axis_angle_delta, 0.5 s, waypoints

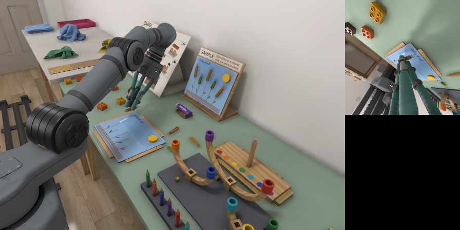R 490 301 798, -55 0 -83, 83 1 -55, 16. Base. Camera 179 -456 1276, 47 69 -55, 83 -56 1

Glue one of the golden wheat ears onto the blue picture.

position: -3.9 -0.5 -1.9; rotation: -0.03 0.02 1.00 13.5; gripper: 1.3
base: 0.0 0.0 0.0
